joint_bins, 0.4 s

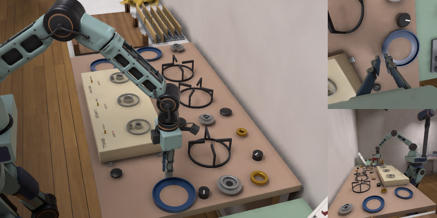R joints 18 49 -2 87 2 44 -21, 559 -184 55, 0 0 -100, 1 -100 0, 17. Torso joints 398. Base. Camera 296 -1071 966, 22 78 -59, 96 -27 0

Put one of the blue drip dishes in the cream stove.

128 131 128 126 128 127 128 32 128 128 128 128
